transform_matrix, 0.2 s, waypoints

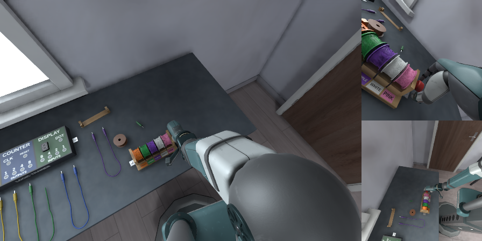R 24 503 55, 5 16 -98, -13 98 16, 22, tips 15 21 124, 15 73 125, 6 43 74. Base. Head 72 63. Camera -40 232 735, 14 43 -89, 95 -32 0
matrix: -0.990 -0.132 0.055 0.024 -0.121 0.979 0.164 0.503 -0.075 0.156 -0.985 0.055; gripper: 0.022; thumb: 0.015 0.021 0.124; index: 0.015 0.073 0.125; middle: 0.006 0.043 0.074
base: 0.000 0.000 0.000
head: 1.250 1.101

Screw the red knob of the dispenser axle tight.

matrix: -0.999 -0.050 -0.017 0.023 -0.047 0.699 0.713 0.500 -0.024 0.713 -0.701 0.053; gripper: 0.014; thumb: 0.015 0.025 0.124; index: 0.015 0.069 0.125
base: 0.000 0.000 -0.001
head: 1.249 1.101
